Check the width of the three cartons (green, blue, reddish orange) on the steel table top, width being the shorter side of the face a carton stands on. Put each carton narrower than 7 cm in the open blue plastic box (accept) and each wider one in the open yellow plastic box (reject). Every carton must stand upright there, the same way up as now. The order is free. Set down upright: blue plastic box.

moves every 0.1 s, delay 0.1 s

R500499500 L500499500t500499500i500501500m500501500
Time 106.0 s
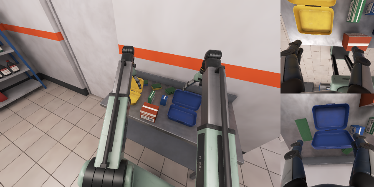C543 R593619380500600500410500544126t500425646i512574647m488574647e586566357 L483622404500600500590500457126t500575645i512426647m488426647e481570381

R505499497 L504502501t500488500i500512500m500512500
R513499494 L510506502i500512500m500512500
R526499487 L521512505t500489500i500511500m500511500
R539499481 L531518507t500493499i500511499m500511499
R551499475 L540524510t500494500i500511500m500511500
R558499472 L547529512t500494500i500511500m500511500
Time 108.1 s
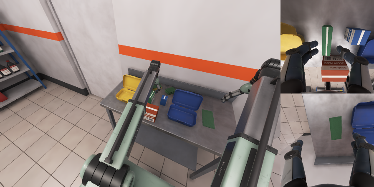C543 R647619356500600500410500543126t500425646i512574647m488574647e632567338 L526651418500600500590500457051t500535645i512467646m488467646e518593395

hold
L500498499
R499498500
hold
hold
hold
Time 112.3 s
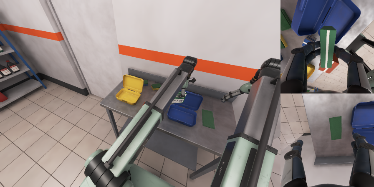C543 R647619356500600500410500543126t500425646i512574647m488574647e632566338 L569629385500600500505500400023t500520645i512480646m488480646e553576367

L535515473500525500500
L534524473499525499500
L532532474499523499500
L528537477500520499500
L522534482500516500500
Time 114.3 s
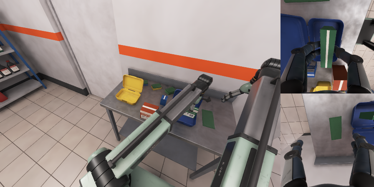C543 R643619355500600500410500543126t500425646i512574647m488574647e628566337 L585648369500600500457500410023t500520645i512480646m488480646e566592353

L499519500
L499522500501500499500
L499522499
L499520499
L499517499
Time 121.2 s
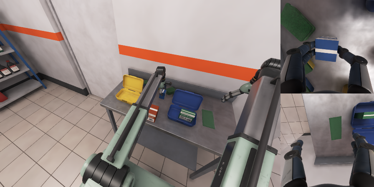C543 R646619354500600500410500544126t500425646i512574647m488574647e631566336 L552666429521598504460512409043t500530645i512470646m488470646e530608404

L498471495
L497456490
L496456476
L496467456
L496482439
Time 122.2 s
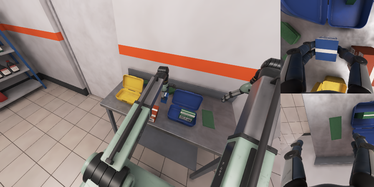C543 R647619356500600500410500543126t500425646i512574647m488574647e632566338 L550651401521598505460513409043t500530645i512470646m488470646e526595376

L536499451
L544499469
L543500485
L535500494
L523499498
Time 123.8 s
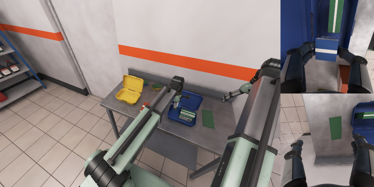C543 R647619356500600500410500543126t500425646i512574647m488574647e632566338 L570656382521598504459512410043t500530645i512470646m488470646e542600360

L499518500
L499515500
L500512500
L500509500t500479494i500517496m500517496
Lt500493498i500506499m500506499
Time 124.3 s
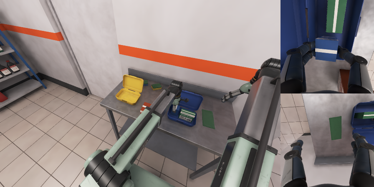C543 R646619354500600500410500544126t500425646i512574647m488574647e631566336 L569664380521598504458512410043t500530645i512470646m488470646e541606358

Lt500501500i500499500m500499500
Lt500503500i500497500m500497500
Lt500504500i500495500m500495500
Lt500510500i500490500m500490500
Lt500510500
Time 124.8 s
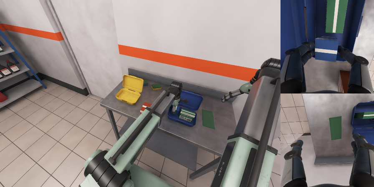C543 R646619354500600500410500544126t500425646i512574647m488574647e631566336 L569665380521598504458512410050t500533645i512466646m488467646e541607358

Lt500507500i500495500m500495500
Lt500502500
hold
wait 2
L498490500
L497479499t500506500i500494500m500494500
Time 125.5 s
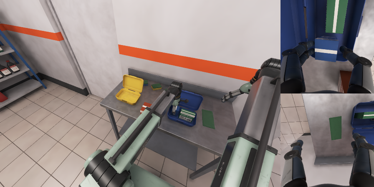C543 R646619354500600500410500544126t500425646i512574647m488574647e631566336 L569665380521598504458513410065t500542645i512459647m488459647e541607358

L490464499499500501500t500518500i500482500m500482500
L481455498499500502500t500521501i500477500m500477500
L464457497499499504500
L448467495499499506500t500510500
L435481494498499508500
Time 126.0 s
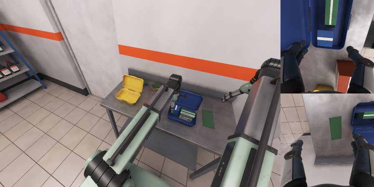C543 R643619355500600500410500543126t500425646i512574647m488574647e628566337 L558651381518598503459511410108t500563646i512437647m488437647e534597359

L430491493498499509500
L428496494498498509500
L429499494498498509500
L435500494498499508500
L444500495498499507500
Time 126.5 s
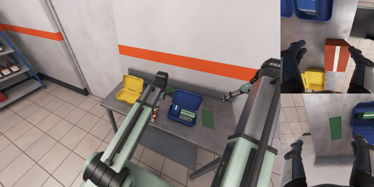C543 R646619354500600500410500544126t500425646i512574647m488574647e631566336 L533648377507600501460504409113t500566646i512436647m488436647e519592355

L457500496498499506500
L470499497499499505500
L483499498
hold
hold
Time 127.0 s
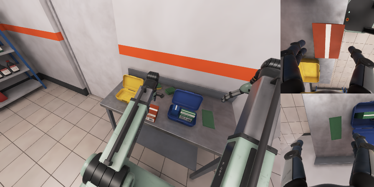C543 R646619354500600500410500543126t500425646i512574647m488574647e631566336 L518648375500600500460500408113t500566646i512436647m488436647e508593353

hold
L500500500
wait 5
L500506500
L500513499
L500521499
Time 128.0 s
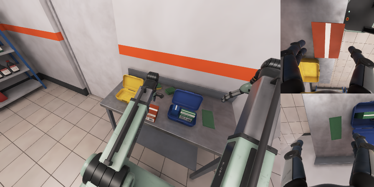C543 R646619354500600500410500544126t500425646i512574647m488574647e631566336 L518649375500600500460500408113t500566646i512436647m488436647e508593353

L500525499t500493500i500506500m500506500
L500526500t500487500i500512500m500512500
L500523500i500512500m500512500
L500518500t500492500i500512500m500512500
L500513500t500496500i500512500m500512500
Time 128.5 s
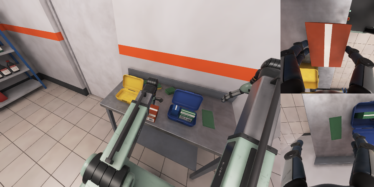C543 R646619354500600500410500544126t500425646i512574647m488574647e631566336 L518659375500600500460500408090t500554646i512447647m488447647e508601353

Lt500496500i500501500m500501500
Lt500501501i500503501m500503501
Lt500488501i500511500m500511500
Lt500476500i500521499m500521499
Lt500473498i500522498m500522498
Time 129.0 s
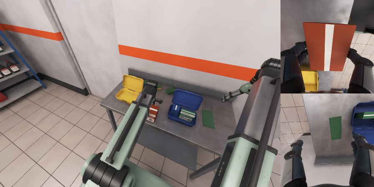C543 R646619354500600500410500544126t500425646i512574647m488574647e631566336 L518661375500600500460500408085t500553646i512451647m488451647e508603353

Lt500469496i500526497m500527497
L500495499i500527497
L500487500
L498473503
L494459507
L486452516
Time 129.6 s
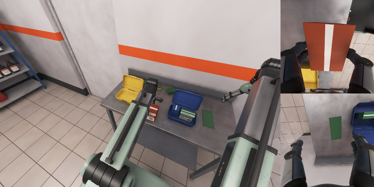C543 R647619356500600500410500543126t500425646i512574647m488574647e632566338 L518657377500600500461500408082t500551646i512452647m488452647e509601355

L476453527
L465461538500501500500
L458473545
L454484549
L453492551500501500500
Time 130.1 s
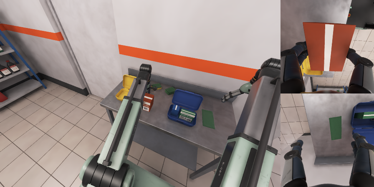C543 R646619354500600500410500544126t500425646i512574647m488574647e631566336 L506641389500600499459500409082t500551646i512452647m488452647e501587364

L452496552
L452498552500502500500
L452501551
L453504550
L456508546501501501500
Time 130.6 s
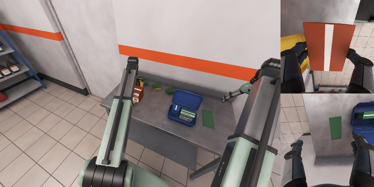C543 R647619356500600500410500543126t500425646i512574647m488574647e632566338 L485641414501600499458499409082t500551646i512452647m488452647e483586390

L462511541
L470512532
L479511522
L487508514
hold
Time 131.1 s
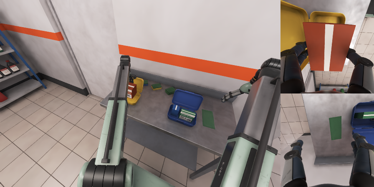C543 R647619356500600500410500543126t500425646i512574647m488574647e632566338 L474646426500600499458499409082t500551646i512452647m488452647e474589401

hold
hold
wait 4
L500497499
hold
hold
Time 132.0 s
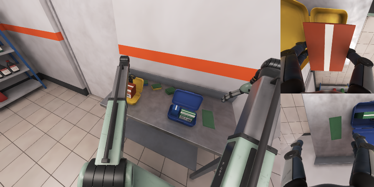C543 R647619356500600500410500543126t500425646i512574647m488574647e632566338 L473646427500600500458500409082t500551646i512452647m488452647e473590403

hold
L500505499500501500500
L500512499
L500519499
L500522499500501500500
L500521499
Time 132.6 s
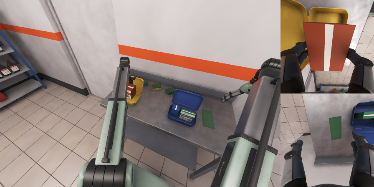C543 R647619356500600500410500543126t500425646i512574647m488574647e632566338 L473650427500600500457500410082t500551646i512452647m488452647e472593403

L500520499
L500517499
L500514499
L500511499
L500508500t500478498i500520498m500520498
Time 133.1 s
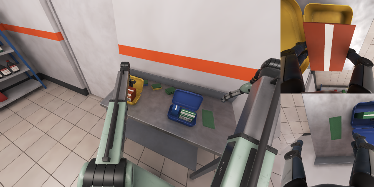C543 R647619356500600500410500543126t500425646i512574647m488574647e632566338 L473658427500600499456500410082t500551646i512452647m488452647e472600402

L500504500t500493500i500507500m500507500
Lt500501500i500499500m500499500
Lt500503500i500497500m500497500
Lt500504500i500495500m500495500
Lt500511500i500487500m500487500
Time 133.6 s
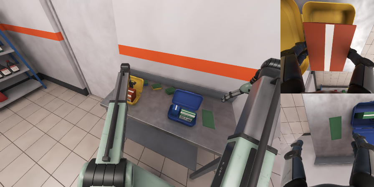C543 R646619354500600500410500544126t500425646i512574647m488574647e632566336 L472660426500600500456500410087t500554646i512450646m488450647e472602401

Lt500511500
Lt500506500i500493500m500493500
Lt500500499
Lt500498500
hold
hold
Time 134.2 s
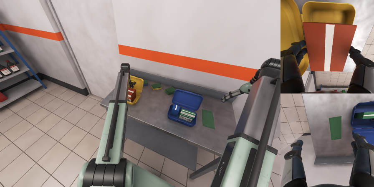C543 R647619356500600500410500543126t500425646i512574647m488574647e632566338 L473661427500600500456500410107t500563645i512438647m488439647e472602402

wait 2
L500491500m500499500
L499481499t500506500i500494500m500494500
L498466496t500509501i500488500m500488500
L496455491m500489500
L491450481t500507500
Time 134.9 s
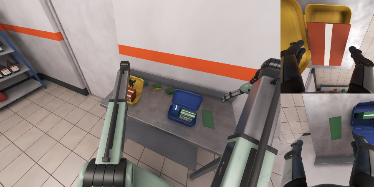C543 R647619356500600500410500543126t500425646i512574647m488574647e632566338 L472652426500600500456500410126t500571646i512428647m488428647e472595401

L486451471t500504499i500498500
L484459466
L484467466
L487477473
L491485480
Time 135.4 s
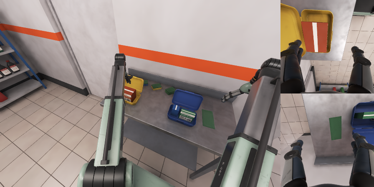C543 R646619354500600500410500544126t500425646i512574647m488574647e632566336 L466637414500600500456500410126t500575645i512426647m488426647e468583391

L495491488
L497496494500500500500
L499498498
hold
hold
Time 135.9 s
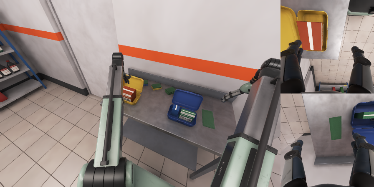C543 R646619354500600500410500544126t500425646i512574647m488574647e632566336 L465634410500600500456500410126t500575645i512426647m488426647e465580386

hold
hold
hold
hold
hold
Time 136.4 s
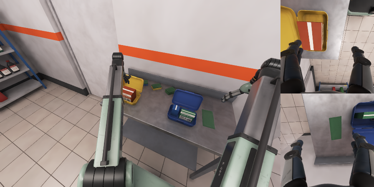C543 R646619354500600500410500544126t500425646i512574647m488574647e632566336 L465634410500600500456500410126t500575645i512426647m488426647e466580386

hold
hold
hold
hold
hold
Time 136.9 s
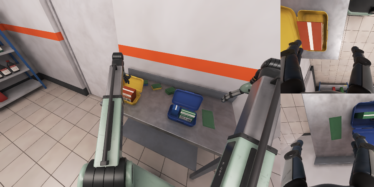C543 R646619354500600500410500544126t500425646i512574647m488574647e632566336 L465634410500600500456500410126t500575645i512426647m488426647e466580386

done
